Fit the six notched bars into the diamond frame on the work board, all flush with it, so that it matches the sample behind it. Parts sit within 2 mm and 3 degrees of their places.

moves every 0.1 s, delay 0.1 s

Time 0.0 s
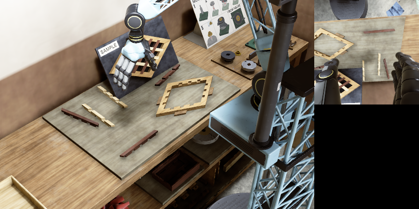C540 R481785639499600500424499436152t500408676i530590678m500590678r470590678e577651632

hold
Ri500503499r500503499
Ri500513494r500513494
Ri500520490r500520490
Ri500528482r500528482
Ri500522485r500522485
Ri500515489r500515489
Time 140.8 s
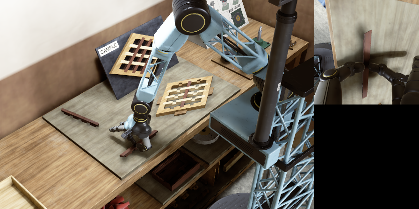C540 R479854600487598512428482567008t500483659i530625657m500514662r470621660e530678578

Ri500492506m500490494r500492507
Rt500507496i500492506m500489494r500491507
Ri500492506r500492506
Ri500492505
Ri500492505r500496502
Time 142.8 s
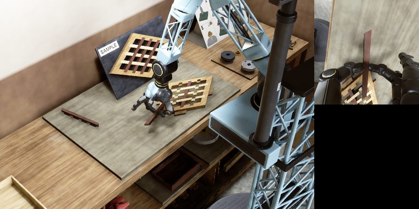C540 R502840642486599507412484546008t500482658i530597676m500513660r470596676e547663617

R524500545499491499500e515500536
R526500548499490500500e516500535
R529500552500489500500e514502534
R530502554500490499500e513504535
R528505552500493499500e514507537
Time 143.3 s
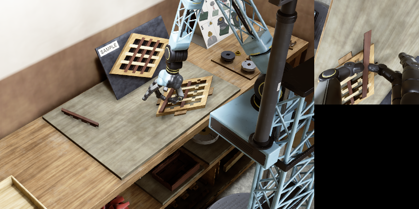C540 R513840663486599504406485532008t500482658i530597676m500513660r470596676e554663636

R521510539500496500500e510509533
R514513525e505511528
R506512512
R502509504
hold
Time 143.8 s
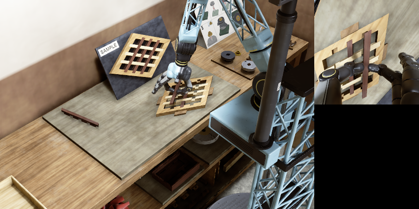C540 R524845684486599502404486523008t500482658i530597676m500513660r470596676e559667652

hold
R500500500
hold
hold
R502502499500499499500
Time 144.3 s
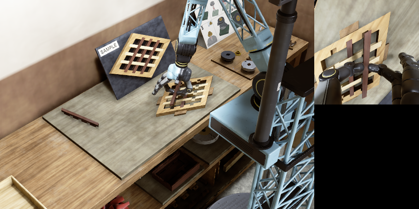C540 R524846684486599502404486523008t500482658i530597676m500513660r470596676e559668653

R503505498
R501506499501500499500
R500506500
R501506500
R502506500
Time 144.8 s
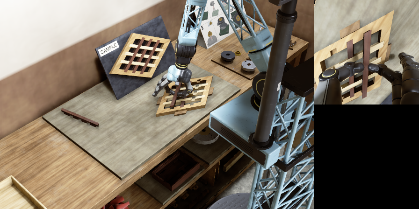C540 R524848684487599503403487523008t500482658i530597676m500513660r470596676e557670654

R501505500
R498504499
R499504500
R502504502
R502504502
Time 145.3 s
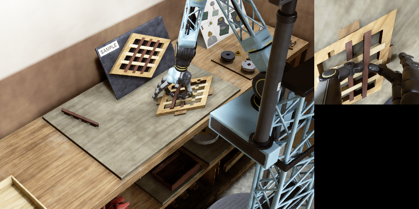C540 R524851683487599503403487523008t500482658i530597676m500513660r470596676e556672657

R500503501
hold
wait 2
Rt500504498m500494497
Rt500501500m500499500
Rt500499500m500501500
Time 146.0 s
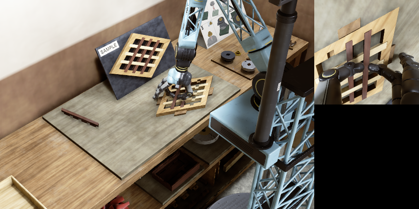C540 R525852684487599503403487523008t500482658i530597676m500513661r470596676e557672658

hold
R500500500t500498500m500502500
Rt500498500i500502499m500502500r500502499
Rt500495500i500514492m500506500r500514492
Ri500520487r500517491
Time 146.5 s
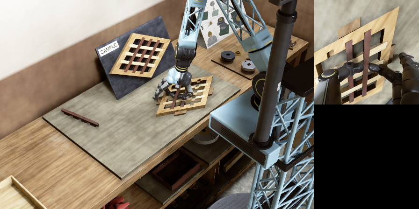C540 R525852684487599503403487523011t500481658i530597676m500515661r470596675e557672658

Rt500497500i500520486r500516490
Ri500514490r500514490
Ri500509493m500501499r500512490
Ri500505495r500509493
Ri500502498
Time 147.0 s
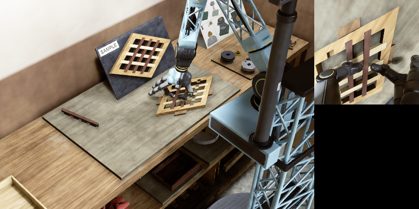C540 R525852684487599503403487523020t500477658i530622659m500520661r470618662e557672658

Ri500504496r500503498
Ri500505496
hold
Ri500504496
R500496500i500501499
